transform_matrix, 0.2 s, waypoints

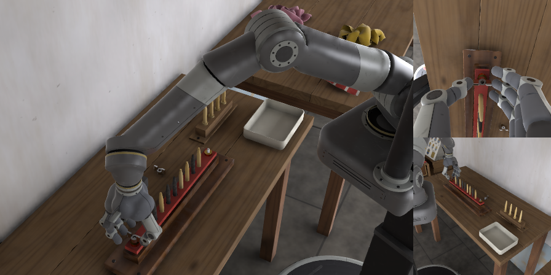R 324 617 935, 3 1 -100, 92 39 3, 41, tips 0 -32 175, 30 28 178, 0 32 178, -30 28 178. Base. Camera -414 982 1965, 58 -47 -66, -62 -78 1
matrix: -0.387 0.922 0.030 0.324 0.922 0.387 0.011 0.617 -0.001 0.032 -1.000 0.935; gripper: 0.041; thumb: 0.000 -0.032 0.175; index: 0.030 0.028 0.178; middle: 0.000 0.032 0.178; ring: -0.030 0.028 0.178
base: 0.000 0.000 0.000

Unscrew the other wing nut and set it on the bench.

matrix: -0.387 0.921 0.029 0.323 0.922 0.387 0.011 0.617 -0.001 0.032 -1.000 0.935; gripper: 0.025; thumb: 0.000 -0.030 0.176; index: 0.030 0.027 0.178; middle: 0.000 0.028 0.178; ring: -0.030 0.027 0.178
